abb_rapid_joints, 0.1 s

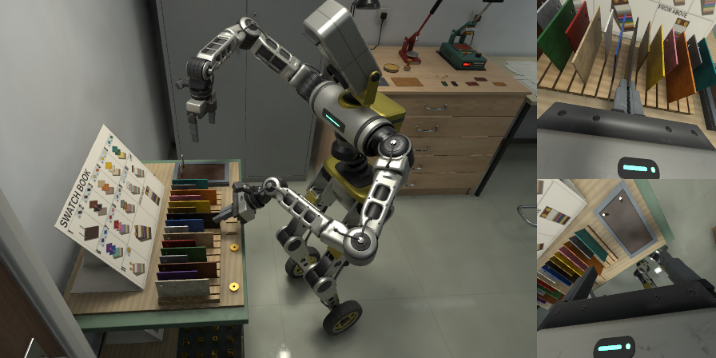R joints 133 35 -126 88 -56 84 -93, 473 -208 237, 0 0 -100, -74 -68 0, 110. L joints 60 35 -75 112 22 -62 59, 533 40 79, 75 -32 -57, -39 -92 0, 2. Torso joints 395. Base. Camera 801 786 915, -39 -65 -65, -88 47 5
T_ROB_R: MoveAbsJ [133.0,35.4,-126.2,88.4,-55.8,84.5,-92.6], vmax, fine, tool0;
T_ROB_R: g_MoveTo 110.0;
T_ROB_L: MoveAbsJ [59.9,34.8,-74.7,112.2,21.6,-62.2,58.7], vmax, fine, tool0;
T_ROB_L: g_MoveTo 2.0;
Set_torso [395.0];
Set_base [0.0,0.0,0.0];

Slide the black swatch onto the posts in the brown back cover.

T_ROB_R: MoveAbsJ [131.8,33.7,-126.0,86.6,-55.6,83.9,-91.2], vmax, fine, tool0;
T_ROB_L: MoveAbsJ [60.5,35.0,-74.2,112.9,22.7,-62.9,58.4], vmax, fine, tool0;
T_ROB_L: g_MoveTo 0.0;
